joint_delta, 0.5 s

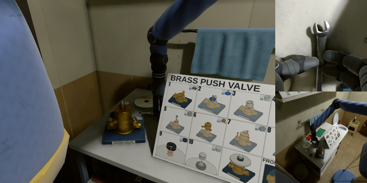R joints 88 17 -127 83 -54 3 -41, 785 -81 818, -3 -1 -100, -95 -32 4, 6, tips 0 -16 158, 15 13 160, -15 13 161. Torso joints 872. Camera 69 -281 1276, 84 36 -42, 37 -93 -4

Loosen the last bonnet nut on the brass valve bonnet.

R490497496491508494498501t500499500i500501500m500501500
